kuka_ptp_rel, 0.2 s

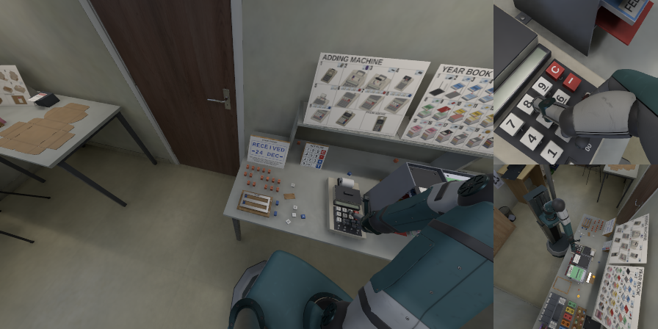R joints 6 40 128 -2 66, 479 -5 62, 2 55 -84, 39 -77 -50, 0, tips 64 44 113, 20 44 119, 5 37 105. Torso joints 708. Base. Camera -3 218 850, 46 36 -81, 62 -79 0

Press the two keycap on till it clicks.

PTP_REL {A1 -0.10, A2 0.85, A3 -0.30, A4 -0.53, A5 0.10}
SET_index({index_x 1.6, index_y 3.1, index_z 0.9})
